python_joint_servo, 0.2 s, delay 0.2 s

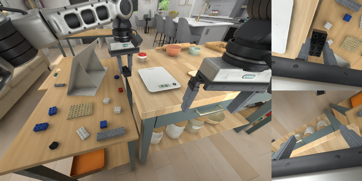R joints 106 53 -74 130 -63 105 -98, 291 -180 268, 0 0 -100, 0 100 0, 110. L joints 105 15 -88 70 101 -100 81, 507 58 254, 0 0 -100, -42 91 0, 30. Torso joints 330. Base. Camera 125 2 462, 76 2 -65, 3 -100 0
right.servo_j([1.851, 0.932, -1.285, 2.270, -1.100, 1.838, -1.714])
right.gripper.move(0.110)
left.servo_j([1.824, 0.269, -1.536, 1.225, 1.768, -1.747, 1.407])
left.gripper.move(0.030)
torso.move(0.330)
base.move(0.000, 0.000, 0.000)

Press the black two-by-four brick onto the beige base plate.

right.servo_j([1.851, 0.933, -1.285, 2.271, -1.100, 1.838, -1.714])
left.servo_j([1.724, 0.543, -1.535, 1.461, 1.691, -1.700, 0.832])
left.gripper.move(0.000)
